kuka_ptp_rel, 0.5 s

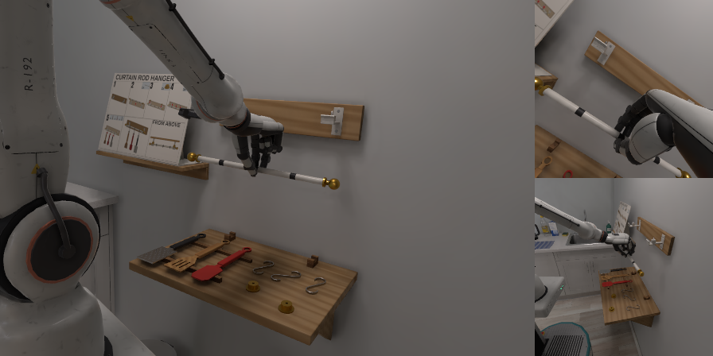R joints -16 -7 128 -4 -5 9, 633 188 288, 42 15 -90, 87 21 44, 11, tips 22 49 176, 34 81 178, 9 82 178, -14 61 79, -31 59 72. Torso joints 574. Base. Camera -42 -453 448, 73 65 -20, 67 -74 7

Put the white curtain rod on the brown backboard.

PTP_REL {A1 -1.11, A2 -7.24, A3 -10.14, A4 -4.21, A5 20.43, A6 -7.01}
GRIP(0.0)
